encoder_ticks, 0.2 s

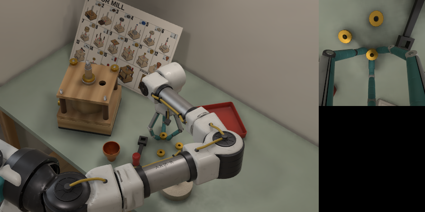R joints 97 41 -102 105 87 -78 -25, 609 -160 11, 0 0 -100, 1 100 0, 23, tips 0 -18 199, 17 9 199, -15 8 199. Torso joints 257. Camera -316 -581 1272, 61 29 -74, 50 -86 7
3153,2514,885,3246,3035,1158,1766,23,0,-18,199,17,9,199,-15,8,199,257

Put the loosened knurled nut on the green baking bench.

3153,2512,885,3245,3036,1158,1765,25,0,-20,199,17,9,199,-16,9,199,257
